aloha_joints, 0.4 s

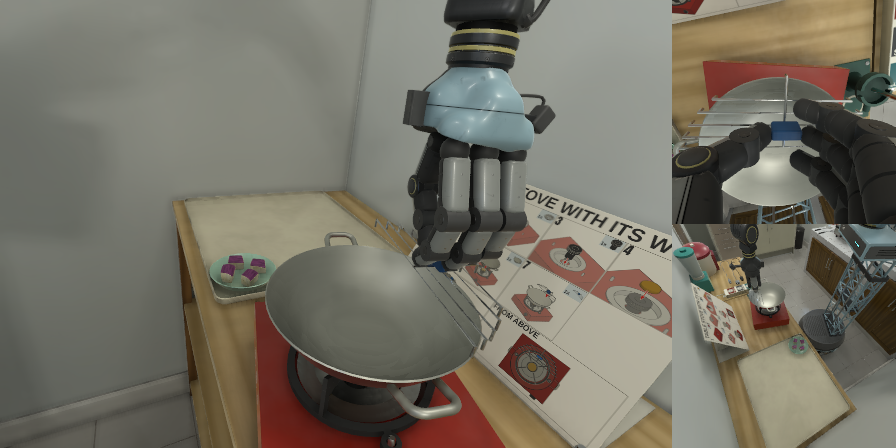R joints -3 52 21 96 -34 39 126, 731 199 255, 1 -7 -100, 13 -99 7, 27, tips 0 -24 176, 30 18 177, 0 27 178, -30 18 177. Torso joints 757. Base. Camera 558 -128 415, 15 90 -41, 99 -11 12
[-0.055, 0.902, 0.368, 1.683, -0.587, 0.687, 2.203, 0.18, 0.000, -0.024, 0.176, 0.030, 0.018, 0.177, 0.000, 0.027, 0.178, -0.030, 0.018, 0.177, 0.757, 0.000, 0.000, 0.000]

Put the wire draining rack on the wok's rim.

[-0.067, 0.913, 0.354, 1.678, -0.592, 0.682, 2.212, 0.08, 0.000, -0.018, 0.174, 0.030, 0.018, 0.176, 0.000, 0.016, 0.175, -0.030, 0.018, 0.176, 0.757, 0.000, 0.000, 0.000]
